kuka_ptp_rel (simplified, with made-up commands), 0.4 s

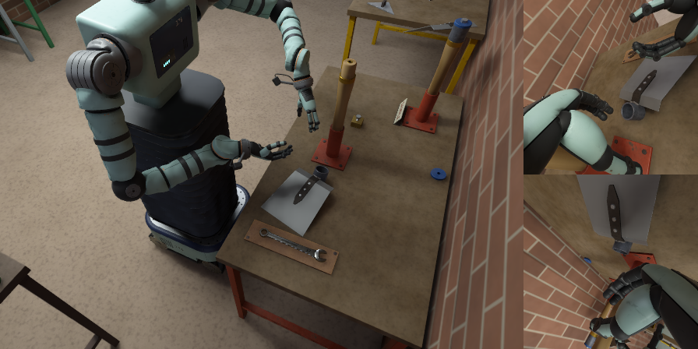R joints 17 26 -55 105 -46 -33 -80, 452 -9 867, 79 36 49, 33 41 -85, 30, tips 13 18 105, 18 60 105, 4 61 105. L joints 44 56 -54 114 63 -63 45, 460 146 844, 0 0 -100, -79 62 0, 71, tips 13 3 104, 18 -81 105, 3 -81 105. Torso joints 258. Base. Camera 720 -701 1657, -29 55 -78, 90 43 -3

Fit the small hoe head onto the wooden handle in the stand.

R: PTP_REL {A1 -4.99, A2 -2.05, A3 1.88, A4 2.48, A5 10.43, A6 -4.99, A7 2.42}
R: GRIP(29.3)
L: PTP_REL {A1 1.36, A2 -8.28, A3 -1.61, A4 -5.77, A5 -4.79, A6 -2.50, A7 4.28}
L: GRIP(71.1)
